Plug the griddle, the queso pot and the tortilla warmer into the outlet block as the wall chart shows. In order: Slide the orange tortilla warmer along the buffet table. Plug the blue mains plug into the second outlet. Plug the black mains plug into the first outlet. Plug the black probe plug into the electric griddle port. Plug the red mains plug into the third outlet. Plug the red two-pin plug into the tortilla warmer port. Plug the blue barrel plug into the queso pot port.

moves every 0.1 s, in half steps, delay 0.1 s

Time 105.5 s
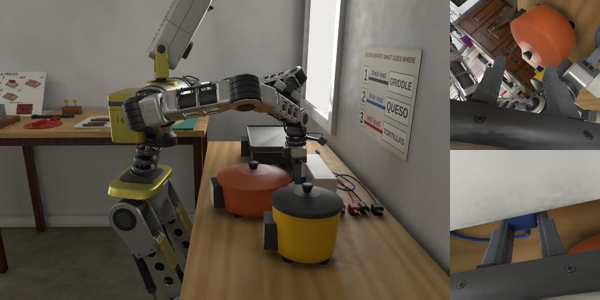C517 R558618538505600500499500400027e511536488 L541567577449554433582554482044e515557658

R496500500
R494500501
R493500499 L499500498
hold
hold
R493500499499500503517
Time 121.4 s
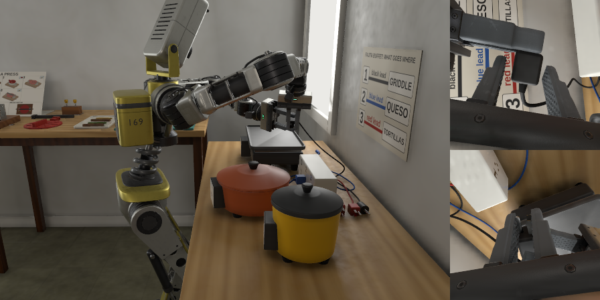C517 R556578562500598521401496516016e529521484 L559574567577515438500597523032e484554665

L498500501500500500468
hold
L500500500
hold
hold
R500500500500500500517
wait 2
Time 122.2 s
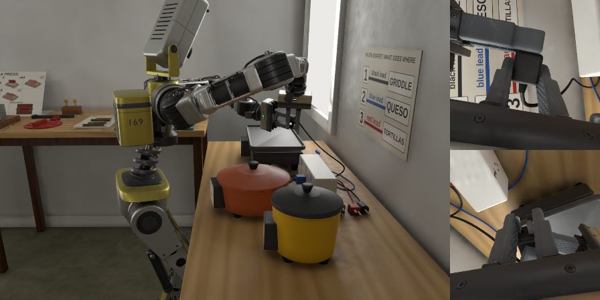C517 R556578562500598521401496516033e529521484 L559574567577515438500597523027e484554665

hold
R499494498
R498482496
R499464489 L499500498499498503500
R501444479498500501500 L496502497495496509500
R509440458496498500500 L492506493488492521500
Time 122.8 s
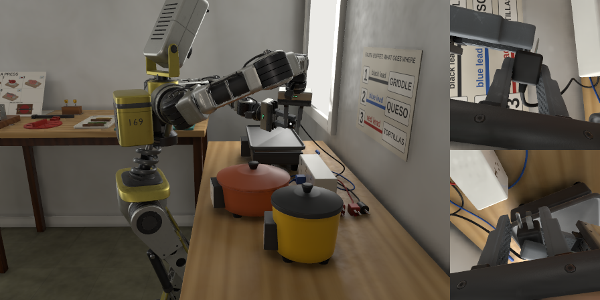C517 R556572560500598521401496516033e527520482 L559574567577516439498597523027e485553665

R520452432491498500500e479488470 L490510489482486536500
R530476410489500501500e479500461 L489510487477480544500
R535498398489500501500e481514456 L487510486474476548500
R531512409491500500500e483518461 L485508487473472549500e517474476
R522510436493500499500 L486506489474470546500e516476474
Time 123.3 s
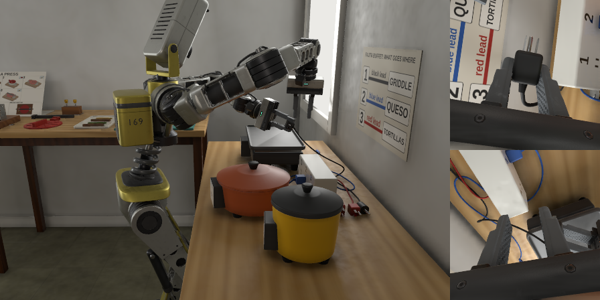C517 R561564542499599514401497516033e523520474 L556576565578530446466594503027e487548661

R512506465 L487506491473468544500
L488506493473466544500
R501500497498500501500 L488508493474464544500
L488506493475462541500
L488506493475460539500
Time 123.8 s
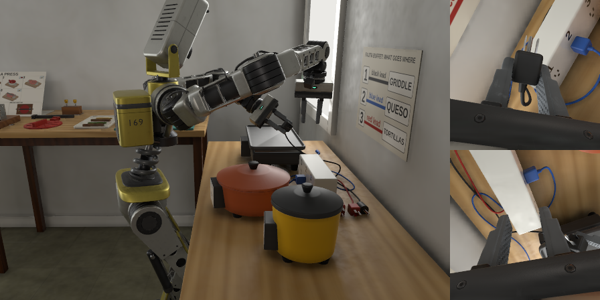C517 R565566532499599510401498516033e521522471 L552578562575553461434565462027e493546652

L489508492475458536500
L489510492477456536500e518502464
L488510493476454534500e517502463
L490510494477452531500e517506461
L490514494479452530500e515506462
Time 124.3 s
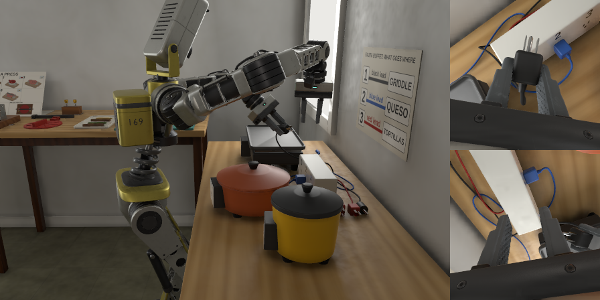C517 R565565533499599510401498516033e521521471 L549581560568570476442531424027e498547642

L492516493481450529500
L493518495484448526500
L496522495485446523500
L498528496485448520500
L500528496488458517500
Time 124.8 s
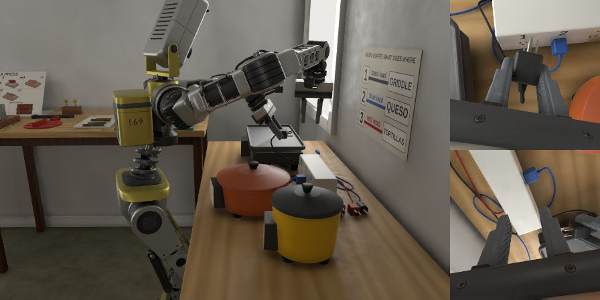C517 R565566533499599510401498516033e521521471 L547585559557582492476508403027e501549633

L503522496492470511500
L504512498495482504500
hold
hold
hold
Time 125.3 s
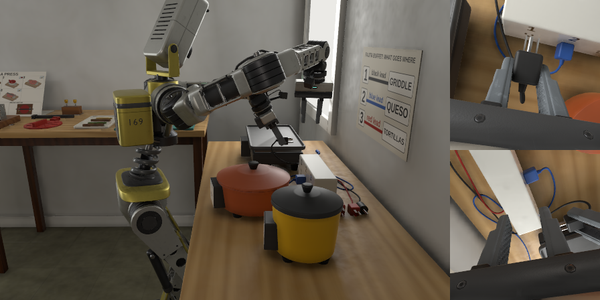C517 R565566533499599510401498516033e521521471 L548590558551586500500500400027e502553627

L502508499
L504520498
L507540497
L512554497
L514564497e498528496
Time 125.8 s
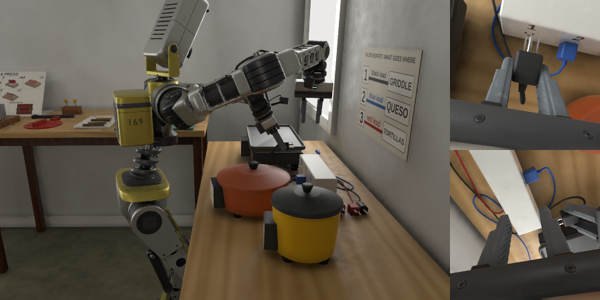C517 R565566533499599510401498516033e521521471 L549596558551586500500500400027e502555627

L516568497e497530495
L515568495e497532490
L513564496501500502500e497528490
L511552499
L508538498
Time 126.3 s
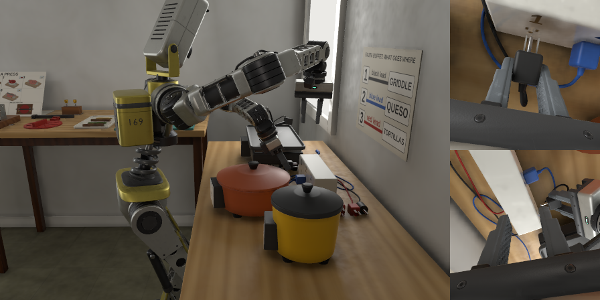C517 R565566532499599510401498516033e521522471 L553615557550587501500501400027e501564624

L504524500
L503514501
L503506501
hold
hold
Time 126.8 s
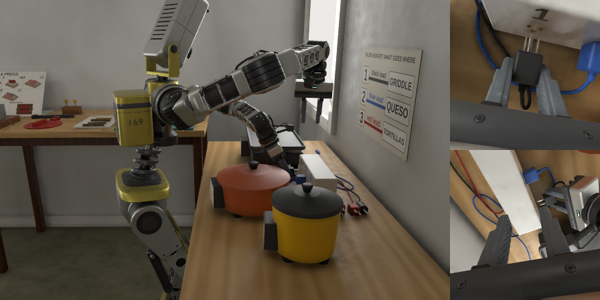C517 R565566533499599510401498516033e521522471 L554618557550587500500500400027e501566624

hold
L504500500497500499500
L509500500
L513500500500498500500
L515500499
L513500500
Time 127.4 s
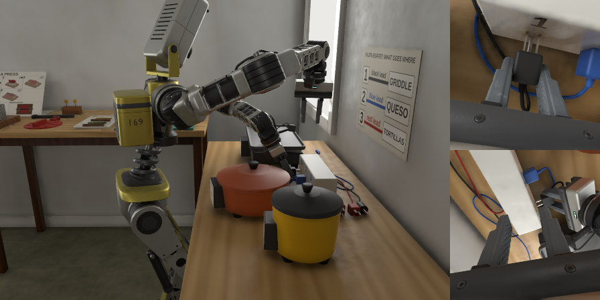C517 R565566533499599510401498516033e521522471 L556619556550587500501500400027e501566623

L514498502499500498500
hold
hold
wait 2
L512500501
L518500500500500496500
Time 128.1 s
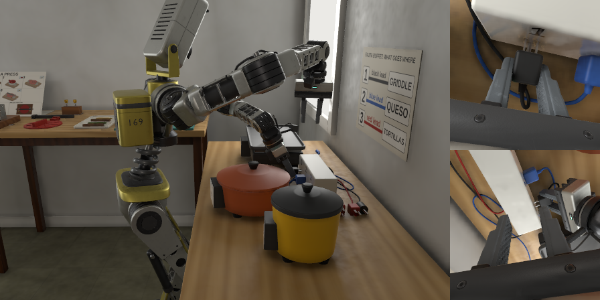C517 R565566533499599510401498516033e521522471 L558619556550587500500500400027e501566622

L522500500
L527500500500500496500
L530500501
L531500500499500494500
L531500500
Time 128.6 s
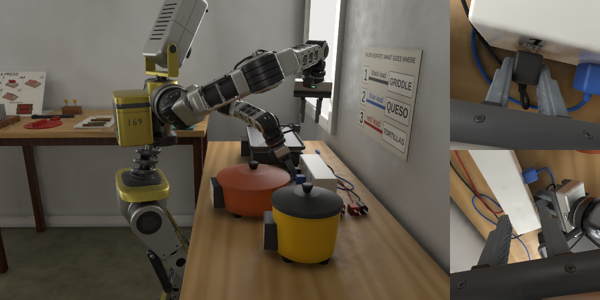C517 R564565533500599510401498516033e521522471 L560619556550587501501500400027e501567620

hold
L518500500498500496500
L512500501
L503500501499500498500
L496500500
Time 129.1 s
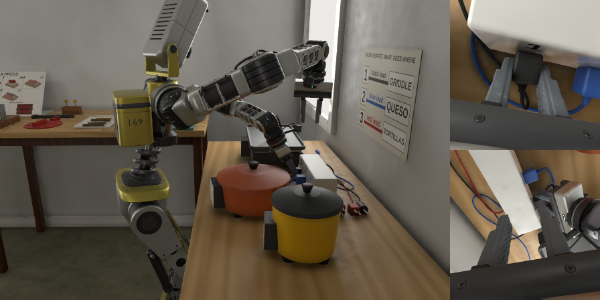C517 R565566533499599510401498516033e521522471 L561619556550587500501500400027e501567621

L494500501
hold
hold
L496500500500498500517
hold
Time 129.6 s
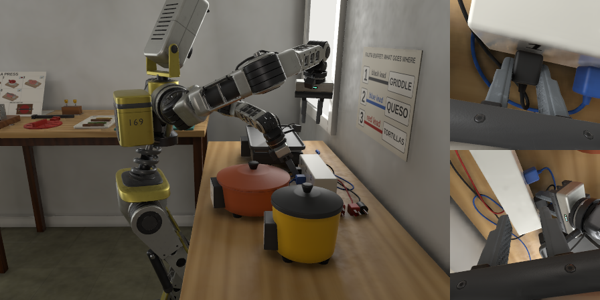C517 R565566532499599510401498516033e521522471 L561619557551586500500500400028e501567621

hold
hold
L498498501
L496492500
L491480500
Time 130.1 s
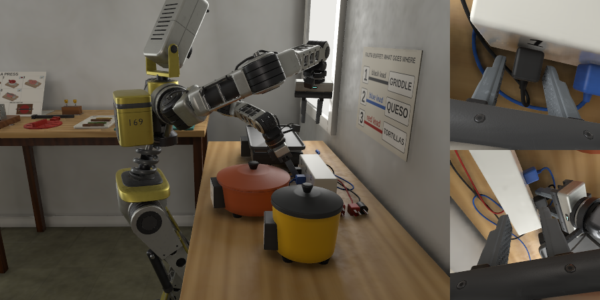C517 R565566533499599510401498516033e521522471 L559618557551586500501500400044e501567622

L478456500500502500500e503476514
L465432501e505458520
L458410500
L460398500
L471392501
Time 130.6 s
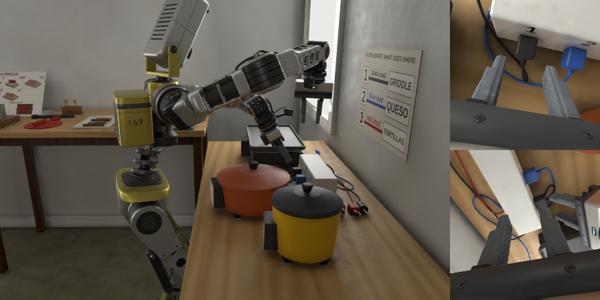C517 R565566533499599510401498516033e521522471 L551599557551586500500500400044e502557626

L485398501
L494422501
L497450499
L500478500
hold
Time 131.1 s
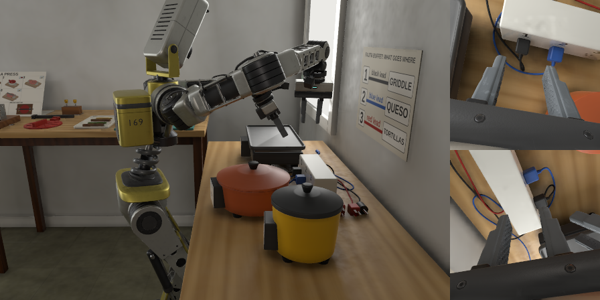C517 R565566533499599510401498516033e521522471 L549581557551586500500500400044e502548625

hold
L500500500
hold
R508506498500500500489
R520514495502498499500
R541530484502496499500
R564550471503496501500
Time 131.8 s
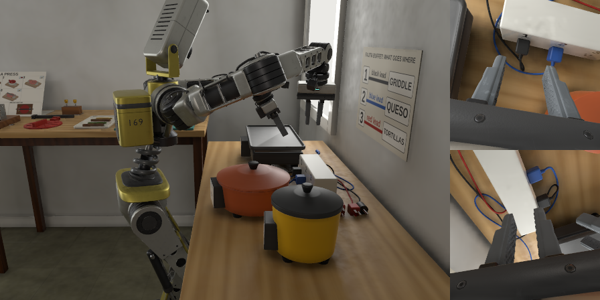C517 R569569531500599511401498514022e522523471 L549581557551586500500500400044e502548625

R577566458502494499500
R579574448501494497500
R575578439499494498500
R567580432496492497500
R559582425494492496500
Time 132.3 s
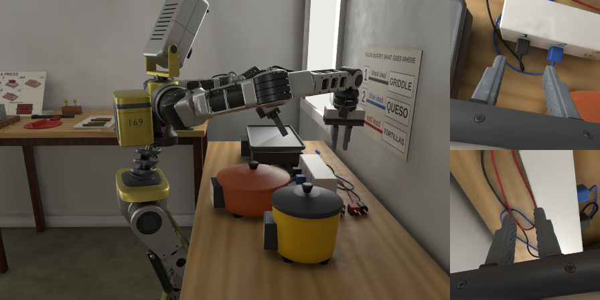C517 R589588517499599511400498509022e528533473 L549581557551586500500500400044e502548625

R549582418492494497500e512530505
R540580414488494499500
R532576415488492497500
R522564427490494498500
R514542446493496499500
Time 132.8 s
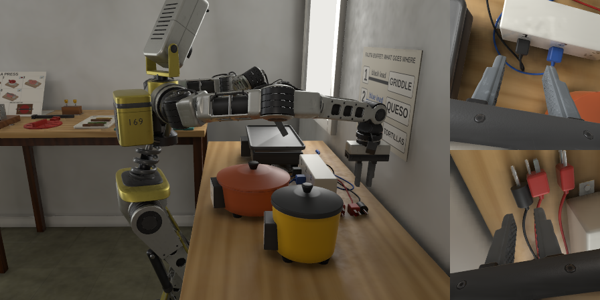C517 R599609495500600502400500502022e531542475 L549581557551586500500500400044e502548625

R507522472495498498500
R502508490
hold
hold
hold
R503508501498496501497
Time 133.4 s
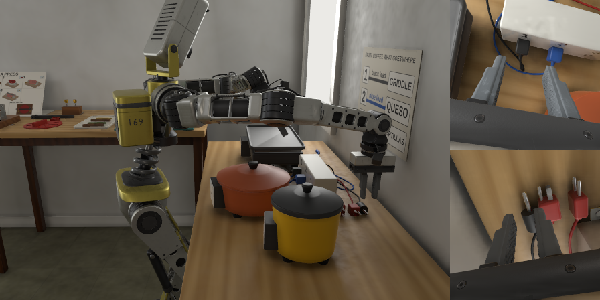C517 R600612491501600500400501501022e531543475 L549581557551586500500500400044e502548625

R504520503499494503497
R504532503501492502500
R504540503500492500500
R501538502500494500500
R501532502
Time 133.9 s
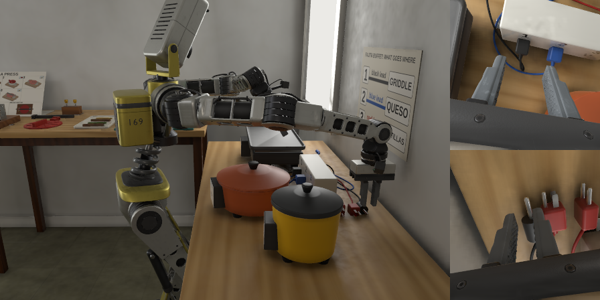C517 R601620492500600500400500495019e533548478 L549581557551586500500500400044e502548625

R500528500
R500524500
R500516500
R500510500
hold
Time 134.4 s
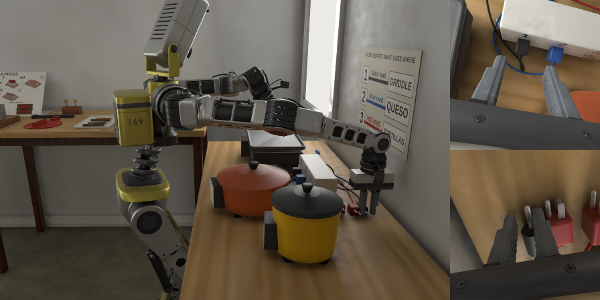C517 R601625492500600500400500495019e533550479 L549581557551586500500500400044e502548625

hold
hold
R500500500500500500481
hold
hold
hold
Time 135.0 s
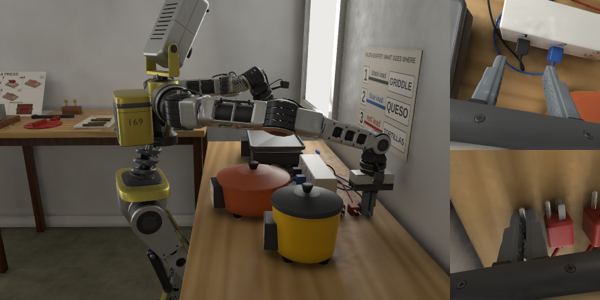C517 R601626492500600500400500495005e533551479 L549581557551586500500500400044e502548625

R500496500
R500490500
R498478501
R496462500
R495446498
R493432499
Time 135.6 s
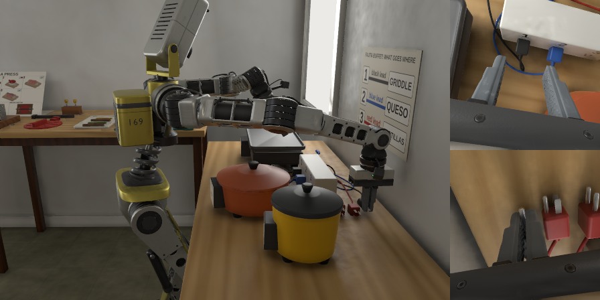C517 R600620492500600500400500495005e532547476 L549581557551586500500500400044e502548625

R483424497e485458478
R468418489
R451422482
R436430478
R439448479
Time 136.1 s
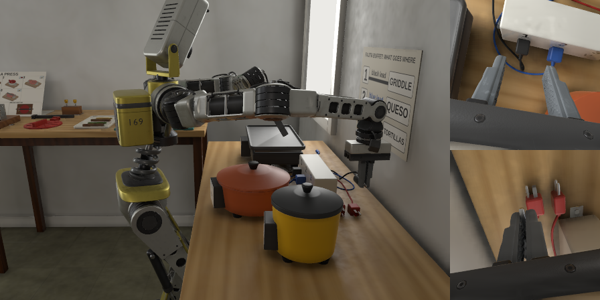C517 R592599489500600500400500495005e522537464 L549581557550586500500500400044e502548625

R455466484
R476482492
hold
hold
R500500500
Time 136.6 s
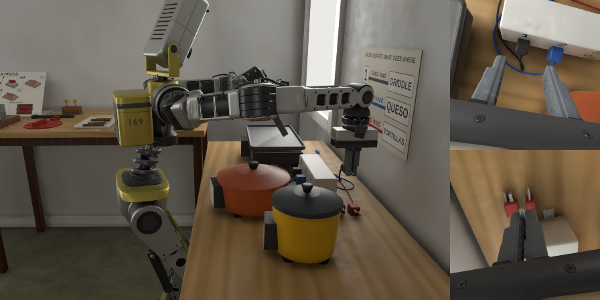C517 R584593486500600500400500495005e517537459 L549581557551586500500500400044e502548625

hold
B498500503
B493500514
B485500529
R499498503 B477499544
R499498503500498500500 L499498503 B471498556
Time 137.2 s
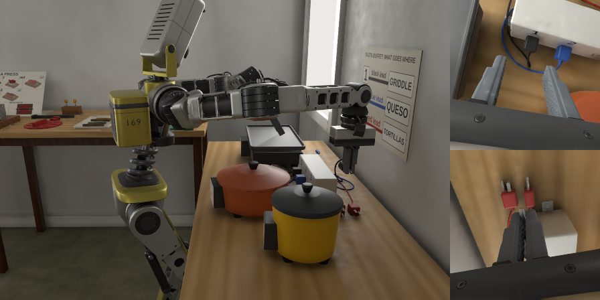C517 R584593493499600500401499489005e519537461 L545581562550586503506500400044e497548627

R499500503 B467498566
R501500502 B464498571
L498500501 B463498572
B464498570
B467498565
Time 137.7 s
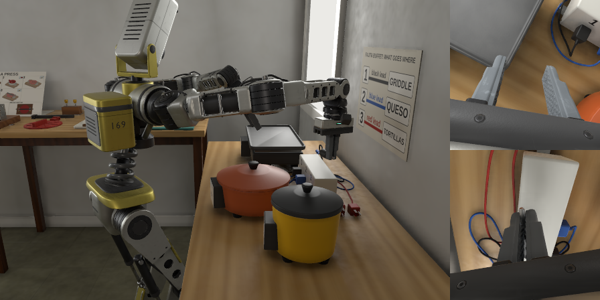C517 R579592525499600499407499464005e524537477 L524581581548586515531500405044e463548632

B471498557
B477498545
B485499530
R501502497 L504502498 B493500514
R501502497 L504502498
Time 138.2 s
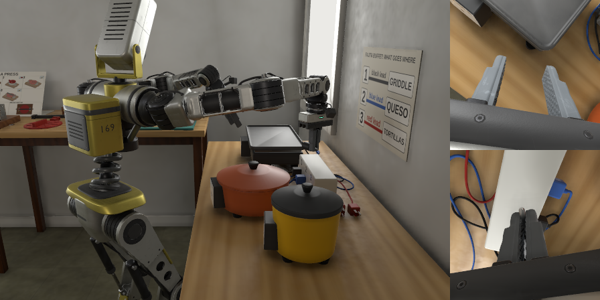C517 R571593544500600499414499448005e525537489 L507581590545586523547500412044e435548629

hold
hold
hold
R491500513504492500500 L492496502493502499500
R480500532511484499500 L484490503482504500500
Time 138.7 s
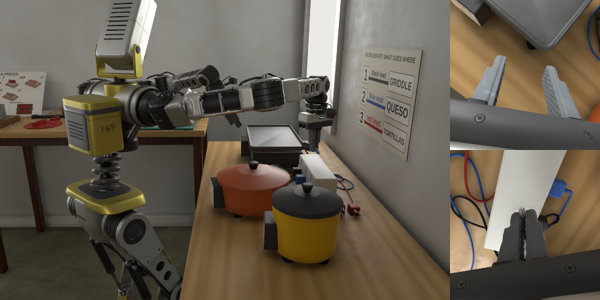C517 R571593545500600501415500447005e525537489 L507581590545587522546498411044e434548630

R459498558519470498500 L474484506467506501500
R441494580525456497500 L467478505456510501500
R426490590530450497500 L462476505448512503500
R416486592532448498500 L462474503442512504500
R404482587535448499500e497504490 L463474502441512507500
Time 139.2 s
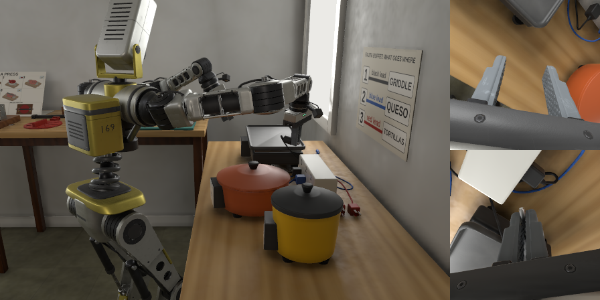C517 R557591563499598520438515423005e525538487 L499576591544589486540467414044e426555640

R396480579535448499500e497498495 L463474502442512508500
R390476571534450497500 L462472503446512508500
R386474562534450497500 L461470506451512508500
R383470552535452499500 L468474507463510507500
R381468543533454499500 L478484504478506504500
